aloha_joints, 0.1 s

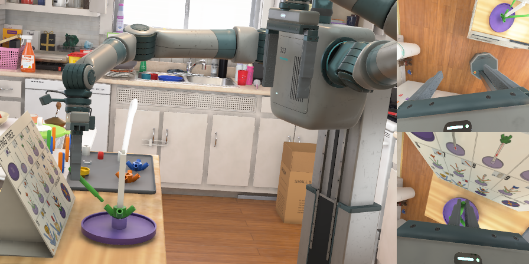R joints 89 13 -105 62 103 -65 55, 752 -16 1034, 5 22 -97, -14 -97 -22, 12. L joints 122 70 -87 125 119 -110 60, 403 382 1343, 0 0 -100, 0 -100 0, 128. Torso joints 862. Camera 1136 1488 1519, -43 -88 -22, -90 42 9
[2.134, 1.229, -1.518, 2.176, 2.079, -1.927, 1.047, 1.00, 1.560, 0.220, -1.831, 1.089, 1.800, -1.133, 0.961, 0.09, 0.862]

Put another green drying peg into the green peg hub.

[2.136, 1.229, -1.521, 2.177, 2.078, -1.924, 1.047, 1.00, 1.552, 0.210, -1.832, 1.086, 1.791, -1.122, 0.970, 0.00, 0.863]
